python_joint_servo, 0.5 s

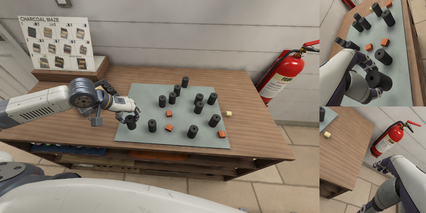R joints -28 60 64 120 77 -93 3, 360 -517 262, 0 0 -100, 100 0 0, 96, tips 15 -12 123, 21 106 124, 4 106 125, -13 107 122, -28 104 102. L joints 36 75 -48 136 73 -54 1, 385 203 130, 0 0 -100, -58 82 0, 33, tips 15 -21 124, 24 -70 125, 6 -70 126, -10 -41 59, -21 -39 54. Torso joints 666. Base. Head 12 52. Camera 123 15 601, 60 13 -79, 21 -98 0
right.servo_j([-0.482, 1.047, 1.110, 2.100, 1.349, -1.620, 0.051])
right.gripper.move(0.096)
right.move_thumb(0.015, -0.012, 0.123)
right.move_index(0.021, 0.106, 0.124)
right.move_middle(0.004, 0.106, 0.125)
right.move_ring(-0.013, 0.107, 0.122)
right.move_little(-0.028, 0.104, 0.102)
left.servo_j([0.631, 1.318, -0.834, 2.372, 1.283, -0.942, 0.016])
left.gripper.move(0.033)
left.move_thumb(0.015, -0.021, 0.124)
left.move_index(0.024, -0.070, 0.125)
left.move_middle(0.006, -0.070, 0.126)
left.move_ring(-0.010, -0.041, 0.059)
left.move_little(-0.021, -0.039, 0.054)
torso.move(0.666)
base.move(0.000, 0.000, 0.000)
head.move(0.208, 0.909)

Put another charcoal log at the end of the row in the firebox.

left.servo_j([0.696, 1.351, -0.759, 2.059, 1.527, -0.972, -0.206])
left.gripper.move(0.018)
left.move_thumb(0.016, -0.042, 0.119)
left.move_index(0.023, -0.059, 0.123)
left.move_middle(0.006, -0.059, 0.122)
left.move_ring(-0.010, -0.042, 0.056)
left.move_little(-0.021, -0.040, 0.052)
